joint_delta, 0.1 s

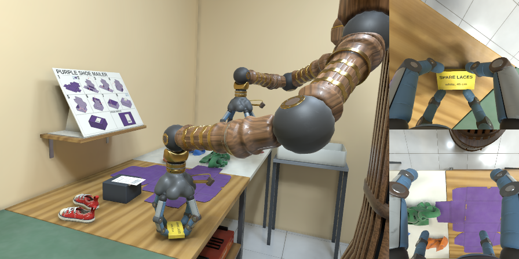R joints 59 75 -95 126 75 -94 22, 541 -224 237, 0 0 -100, 71 71 0, 195, tips 0 -110 179, 109 0 179, 0 109 179, -109 0 179. L joints 76 63 -108 102 59 -80 20, 575 417 27, 0 0 -100, -97 23 0, 70, tips 0 46 178, 44 1 177, -2 -43 177, -43 -1 176. Torso joints 402. Base. Camera 206 1184 471, 37 -91 -16, -92 -38 3

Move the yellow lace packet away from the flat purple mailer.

Rm500500500 L499493494493490507499485t500496499i495497498m503505498r504503499 B500500500
